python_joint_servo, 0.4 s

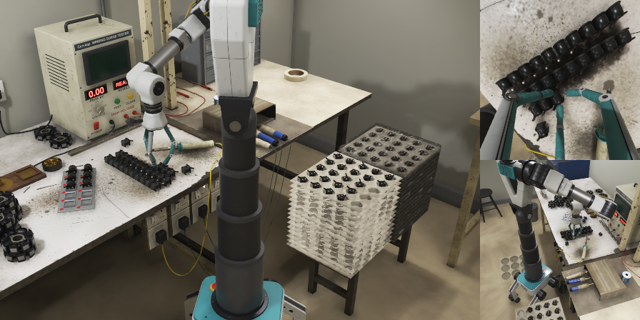R joints 45 59 -87 109 -126 66 -26, 321 -228 789, 0 0 -100, -11 -99 0, 31, tips 0 -22 200, 19 11 199, -19 11 200. Torso joints 513. Base. Camera -202 1388 1785, 12 -85 -51, -99 -14 0
arm.servo_j([0.790, 1.022, -1.510, 1.907, -2.196, 1.159, -0.452])
arm.gripper.move(0.031)
arm.move_thumb(0.000, -0.022, 0.200)
arm.move_index(0.019, 0.011, 0.199)
arm.move_middle(-0.019, 0.011, 0.200)
torso.move(0.513)
base.move(0.000, 0.000, 0.000)

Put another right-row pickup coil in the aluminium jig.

arm.servo_j([0.783, 1.024, -1.513, 1.895, -2.199, 1.144, -0.460])
arm.gripper.move(0.024)
arm.move_thumb(0.000, -0.021, 0.199)
arm.move_index(0.012, 0.008, 0.199)
arm.move_middle(-0.018, 0.010, 0.200)
